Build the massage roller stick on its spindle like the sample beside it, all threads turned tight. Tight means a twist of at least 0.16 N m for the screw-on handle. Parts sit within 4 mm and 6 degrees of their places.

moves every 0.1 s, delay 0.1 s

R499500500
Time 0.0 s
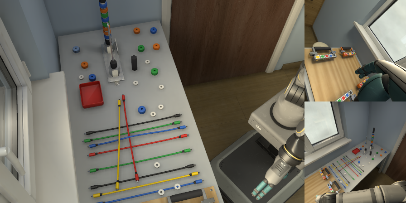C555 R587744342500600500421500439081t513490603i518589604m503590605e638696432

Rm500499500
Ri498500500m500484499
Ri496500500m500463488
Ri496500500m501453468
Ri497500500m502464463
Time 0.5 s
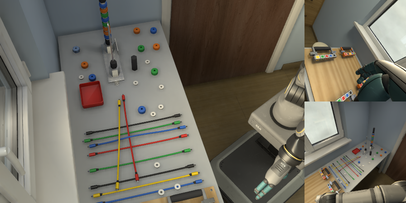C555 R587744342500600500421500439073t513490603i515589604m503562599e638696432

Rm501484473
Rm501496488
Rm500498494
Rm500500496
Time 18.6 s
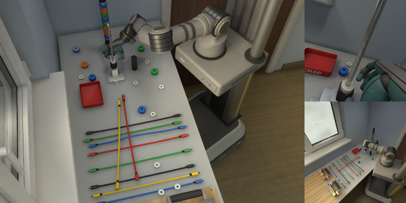C555 R456811526494590456401500513026t513513591i513566592m505537562e510733480

R542484501500494499500t501498500i500501500e505494494
R546488483500488499500e511494484
R540499463500481500500e515497479
R529509449500476500500e518502476
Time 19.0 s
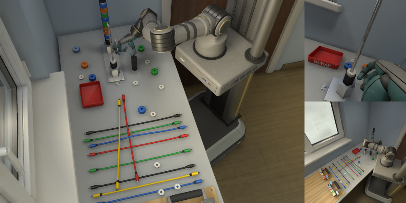C555 R472806524498590456400500504030t513510591i513568591m505537562e511731479

R519517441500474499500e520506476
R513520439500474499500e522507475
R511521438500474500500e522508478
R511521438499475500500e523506478
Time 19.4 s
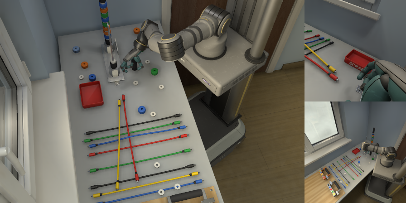C555 R479812503513590459404500471030t513510591i513568592m505537562e519732469

R512521439499477500500e524504479
R513521442500480499500e524506482
R513520451500484500500
R511519462500489500500
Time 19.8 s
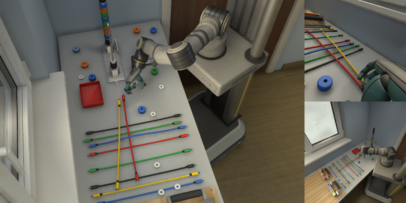C555 R484820480524590464417500445030t513510591i513568592m505537562e528734462

R507513478500494500500
hold
hold
hold
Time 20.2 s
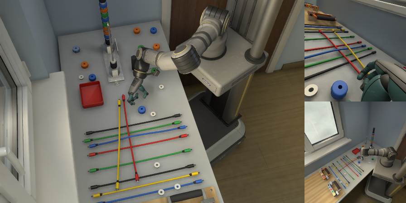C555 R487824473527590466421500439030t513510591i513568592m505537562e532736459

R503508492499500500500
R507516484
R508519482
R506517487t500501500i500497500
R503512493t500504500i500495500
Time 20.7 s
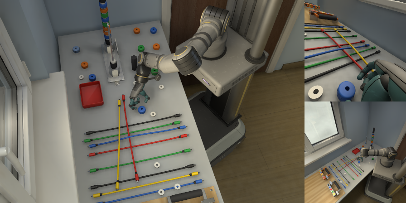C555 R489828469527590465421500439030t513510591i513568592m505537562e533737458

R501509497t501506500i501495500
Ri501495500
Rt501504500i501495500
Ri500495500
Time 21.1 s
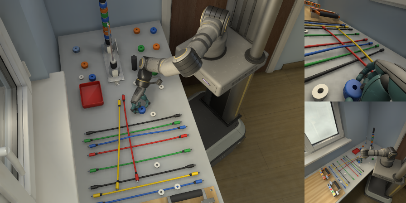C555 R490833466527590465421500439023t514515591i514563592m505537562e533739458

Ri500495500
Rt499498499i500499499
R499498501t499501499i500498499m500500499
R498490504500502500500t500504499i501496498m500500497
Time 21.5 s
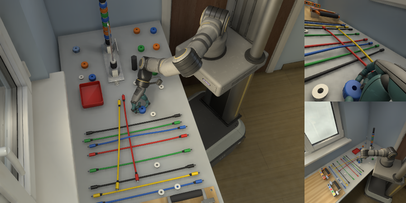C555 R490833466527590465421500439020t514515591i514559592m505537562e533739458

R495479508500504500500e503487499
R491466517500509500500t501506499i501494499m500500497e503478500
R487455524500513500500m500500497e502472503
R485449529500515500500i501493498e502468505
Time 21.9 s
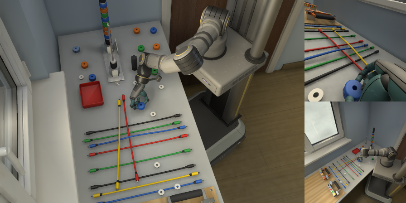C555 R488826469525590464418500443018t514517591i514559591m505537559e534734458

R484447530500516500500m500500497e504467506
R484446530500516500500e505467508
R484445529500516500500e508468508
R485444527500515500500t499505498m500500498e511469508
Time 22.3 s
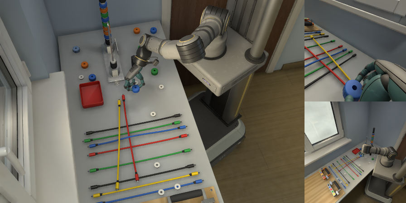C555 R482806480517590460408500461018t515517591i514559592m505537556e535722460

R485444526500514500500e512472507
R485444526500514500500e512476507
R484444526500514500500m500501499e512480506
R484445526500515500500e511483506
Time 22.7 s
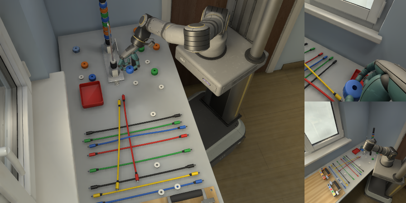C555 R476785490509590457402500479018t514517591i514559592m505537554e540711462

R484445526500515500500e508487505
R483445527500515500500e504490505
R482446528500515500500e500492506
R480448531500516500500e494494508
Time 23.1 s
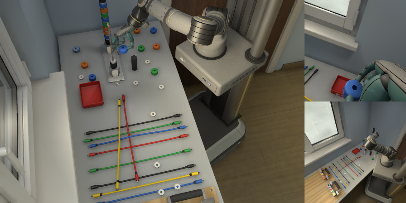C555 R470764500500590456400500499018t514517591i514559592m505538553e543705464

R478452533500517500500e489495509
R474461537500519500500e482497511
R472473539500520500500e478500512
R476492531500517500500
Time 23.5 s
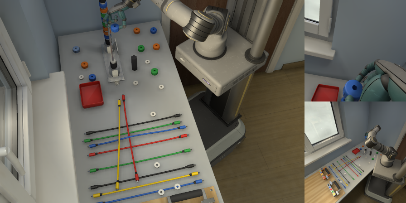C555 R462746512491590457402500521018t514517591i514559592m505538553e539703468

R483508520500511501500
R491512508500505501500
hold
hold
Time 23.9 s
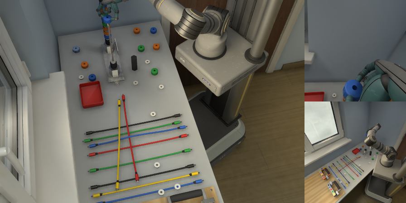C555 R455746521484590459407500536018t514517591i514559592m505538553e534704470

hold
R499501500
R499503501
R499505501
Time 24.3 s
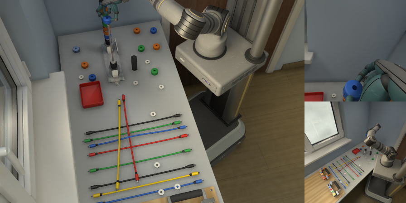C555 R454746521484590459407500536018t514517591i514559592m505538553e533704470

R500506500
R500507500
R500509500
R500519500
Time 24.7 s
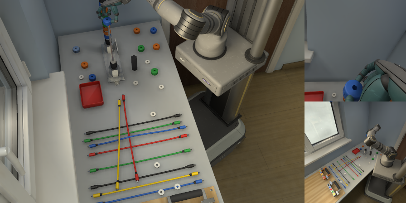C555 R454749521484590459407500536018t514517591i514559592m505538553e533705470

R499530500e494508498
R499543500e490512498
R500551500e488514499
R500555500e486516500
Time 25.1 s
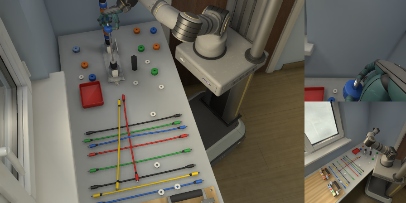C555 R454761521484590459407500536018t514517591i514559592m505538553e531707470

R500557500e484519501
R500557501e482522502
R500557501e482525502
R500556500e482528503
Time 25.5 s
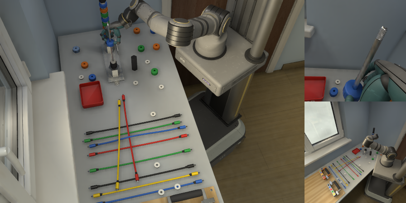C555 R454783522484590459407500536018t514517591i514559592m505538553e525714470

R500555500e483530503
R500547500e486527503
R500537500t500503499i501495499e489522504
R500523500t500501500i500498500e494513502
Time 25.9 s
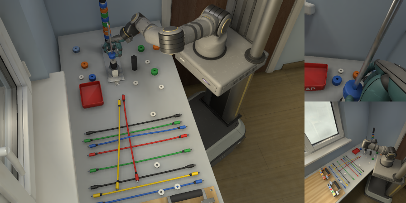C555 R454802522484590459407500536018t514517591i514559592m505538553e519725471

R500513500t500499500i500501500e497508501
Rt500498500e499504500
Rt500498499i500502499
R500500500t500497500i500502500
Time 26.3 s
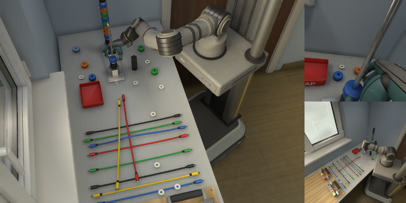C555 R454807522484590459407500536021t514516591i514560592m505538553e517729472

Rt499495500i499507500m500500501
Rt498494500i499508500m500499505
Rt498497500m500500505
Rt499499499i499502499m500500505
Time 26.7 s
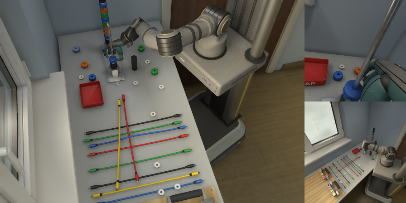C555 R455807522484590459407500536028t513511591i513566592m505537555e517729472

R500499501m500500505
R504497509
R510495517500499500500t501503500i500497500
R520493520500497500500i500499500
